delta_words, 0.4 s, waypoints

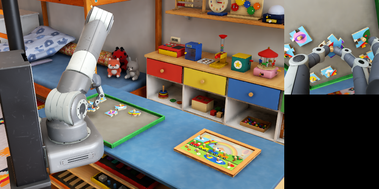R -281 765 1685, 0 100 0, -95 0 -30, 6, tips 0 -16 175, 30 95 176, 0 13 178, -30 96 176. Base. Camera 845, -1 39 92, 100 2 0

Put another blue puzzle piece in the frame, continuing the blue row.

R right 86 up 7 near 45 cw 14 close 6t500511495i500499500m500483492r500499501
